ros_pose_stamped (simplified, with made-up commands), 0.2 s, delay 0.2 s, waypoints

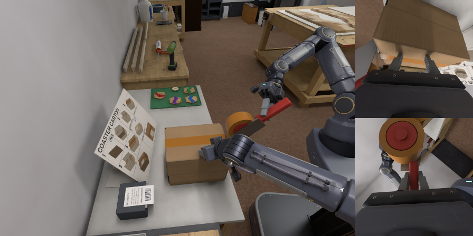R 438 -105 1134, 30 86 -41, -66 -12 -74, 23. L 647 -5 1029, 27 -57 -78, 91 42 0, 60. Base. Camera 714 426 1591, 9 -73 -68, -99 -10 -3
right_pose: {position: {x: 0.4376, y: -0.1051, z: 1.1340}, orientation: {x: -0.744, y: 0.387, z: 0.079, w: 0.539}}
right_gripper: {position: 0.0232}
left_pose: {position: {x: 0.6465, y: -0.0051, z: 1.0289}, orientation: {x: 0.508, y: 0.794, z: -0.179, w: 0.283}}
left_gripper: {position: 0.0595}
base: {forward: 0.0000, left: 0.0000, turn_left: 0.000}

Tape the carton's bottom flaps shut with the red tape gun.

right_pose: {position: {x: 0.4665, y: -0.0995, z: 1.1563}, orientation: {x: -0.743, y: 0.421, z: 0.116, w: 0.508}}
right_gripper: {position: 0.0001}
left_pose: {position: {x: 0.6443, y: -0.0042, z: 1.0185}, orientation: {x: 0.508, y: 0.798, z: -0.177, w: 0.273}}
left_gripper: {position: 0.0598}
base: {forward: -0.0002, left: -0.0001, turn_left: 0.000}
